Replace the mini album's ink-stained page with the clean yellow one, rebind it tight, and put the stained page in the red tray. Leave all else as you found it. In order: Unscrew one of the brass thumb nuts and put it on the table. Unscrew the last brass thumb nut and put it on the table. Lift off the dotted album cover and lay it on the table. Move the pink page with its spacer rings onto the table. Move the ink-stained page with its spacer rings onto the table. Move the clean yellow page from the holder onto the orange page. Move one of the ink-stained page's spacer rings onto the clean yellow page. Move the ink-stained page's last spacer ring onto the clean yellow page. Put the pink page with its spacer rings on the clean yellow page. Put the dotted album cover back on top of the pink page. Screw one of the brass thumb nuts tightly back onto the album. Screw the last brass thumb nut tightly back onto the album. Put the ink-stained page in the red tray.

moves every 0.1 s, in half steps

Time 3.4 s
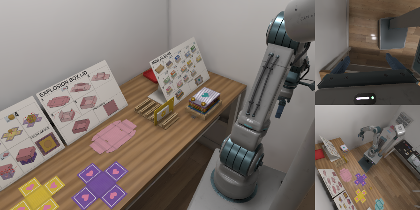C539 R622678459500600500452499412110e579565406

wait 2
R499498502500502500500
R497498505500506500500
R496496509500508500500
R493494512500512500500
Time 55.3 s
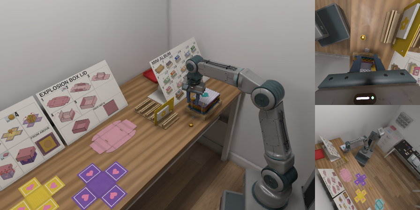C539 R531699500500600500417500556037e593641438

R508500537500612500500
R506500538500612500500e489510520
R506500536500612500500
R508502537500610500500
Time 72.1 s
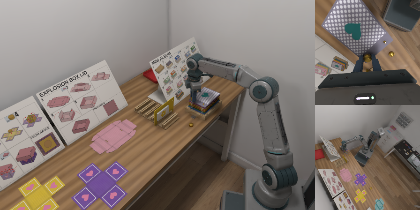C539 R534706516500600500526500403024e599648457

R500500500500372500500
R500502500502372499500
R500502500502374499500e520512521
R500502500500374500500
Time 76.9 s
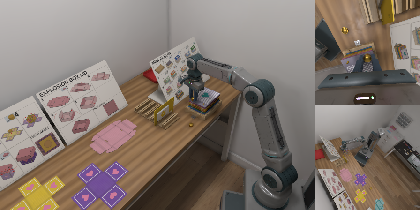C539 R534706516500600500433500574024e590646448

R500500500500372500500
R500500500500372500500
R500500500500374500500
R500500500500374500500
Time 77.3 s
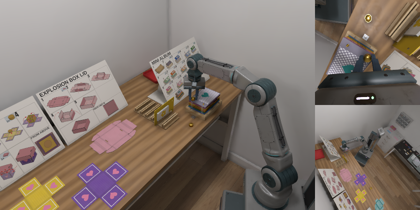C539 R534706516500600500400500494024e592647450

R500500500500374500500
R500500500500372500500e519504516
R500500500500372500500
R500500500500372500500
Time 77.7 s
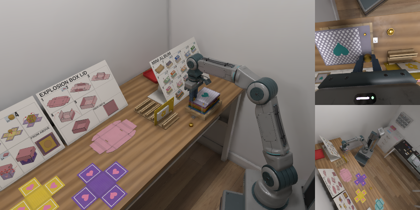C539 R534705516500600500442500419024e595648453

R500500500502374499500
R500500500501374502500
R500500500500374500500e520506519
R500500500500372500500
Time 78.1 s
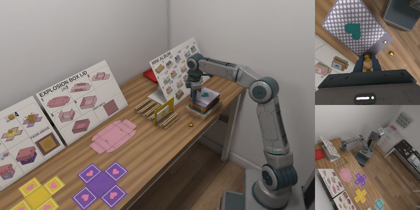C539 R533705516500600500515500401024e598648456

R500500500500372500500
R500500500501372502500
R500500500501374502500
R500500500500374500500
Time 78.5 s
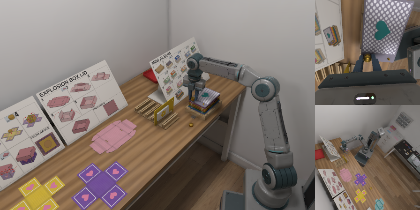C539 R534705516500600500591500459024e601650460

R500500500500378500500e519514524
R500500500501398502500
R500500500501428502513
R500500500500480500500
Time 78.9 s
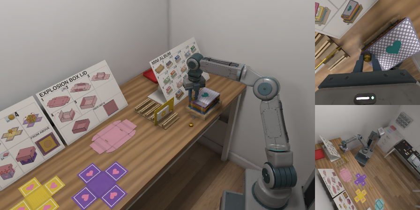C539 R534705516500600500596500528035e605652464

R500500500500532500500
R499500498500578500500
R499500498500606500500
R500500500500618500500
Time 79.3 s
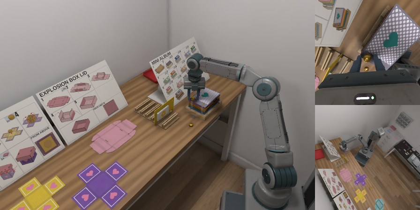C539 R534705516500600500599500486037e603651461

R500498500500620500500
R500498500500620500500e487494485
R500500500500620500500
R501500502500620500500
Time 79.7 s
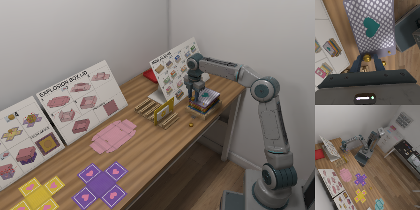C539 R534705516500600500555500417037e600649458

R500500500500620500500
R500498500500620500500
R500500500498620501500
R500500500498620501500
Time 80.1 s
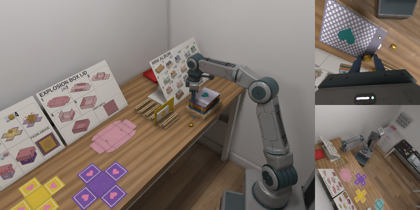C539 R534705516500600500475500403037e596648454

R500500500500620500500
R500498500500620500500e491498490
R499500498500618500500
R501500502498620501500
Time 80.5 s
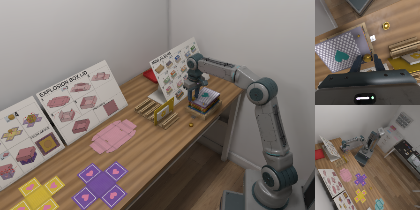C539 R533705516500600500417500445037e594647452

R499500498500620500500
R500500500500620500500
R500500500500616500500
R500498500500596500500
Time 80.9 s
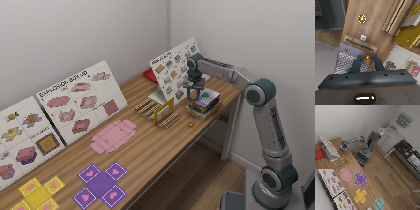C539 R534705516500600500406500534037e591647449

R500498500500570500500
R500500500500538500500
R500500500500516500500
R500500500
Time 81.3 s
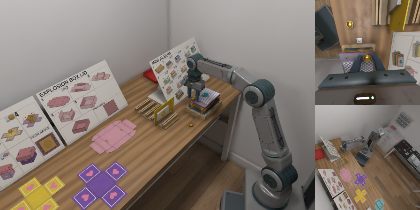C539 R534705516500600500422500563037e590646448

hold
hold
R500500500500476500481
R500502500500448500500
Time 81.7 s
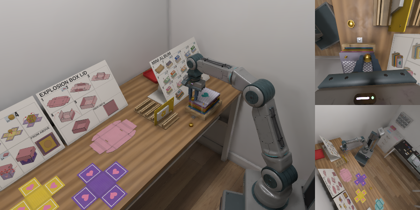C539 R534705516500600500417500555023e590646448

R500502500500416500500e516500512
R500502500500396500500
R500502500500384500500
R500502500500380500500
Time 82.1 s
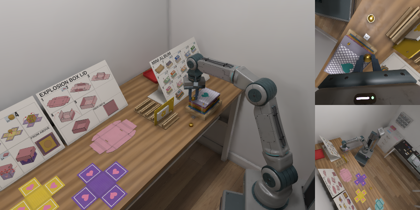C539 R534705516500600500401500486023e593646450

R500502500500380500500
R500502500500380500500
R500502500500380500500
R500502500500380500500e516506519
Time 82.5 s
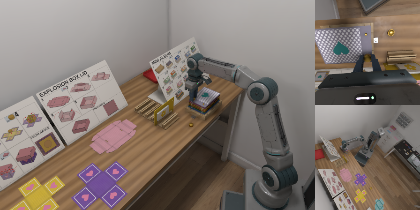C539 R534705516500600500436500423023e595647452

R500502500500380500500
R500502500500380500500
R500502500502380499500
R500502500502380499500
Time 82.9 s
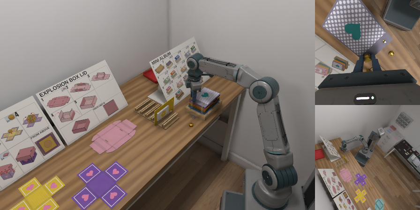C539 R534705516500600500524500403023e598648456

R500502500500380500500
R500502500500380500500e519510522
R500502500500380500500
R500502500500380500500
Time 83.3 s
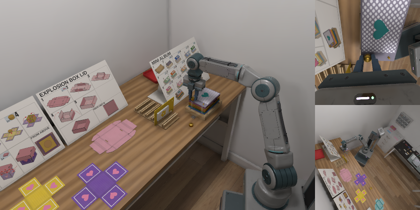C539 R534705516500600500588500453023e601650459

R500502500500380500500
R500502500500384500500
R500502500500402500500
R500502500500428500500e515510517
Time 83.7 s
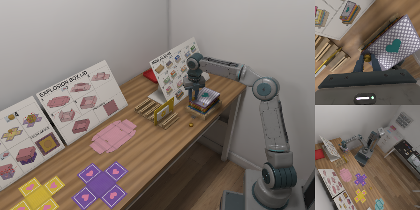C539 R533705516500600500598500519023e603652463

R500498500500460500500
R500494500
hold
hold
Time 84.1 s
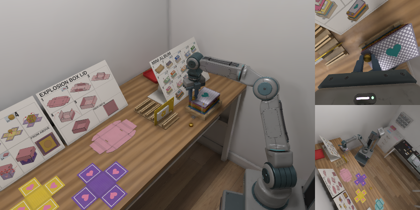C539 R533704516500600500593500536023e604653464

hold
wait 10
R500488500
R499480498500506500500
R495482491500528500500
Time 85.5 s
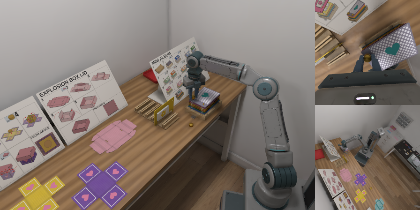C539 R533702515500600500595500533023e604652464

R491490484500554500500
R485498477500582500500
R484502471500602500500
R483502467500614500500
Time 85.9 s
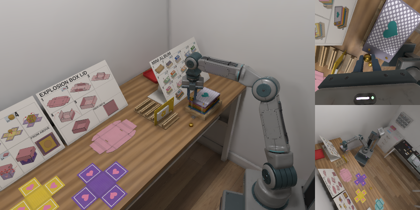C539 R531702510500600500596500474023e601649459

R482502466500616500500
R480502466500616500500
R480504466500618500500e486488471
R482502466500618500500
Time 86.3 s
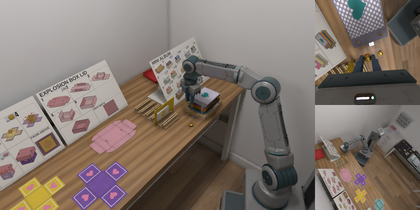C539 R527702503500600500547500411023e598646452

R482504466498618501500
R480502466498616501500
R482504466498616501500
R483508469500608500500
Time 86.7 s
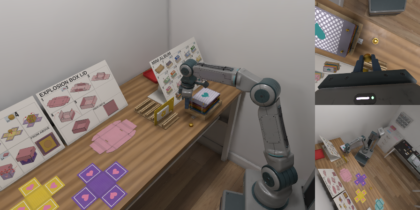C539 R523703497500600500468500405023e595644446

R486516473500594500500
R489534482498564501500
R495548491498534501500
R497564497500514500500
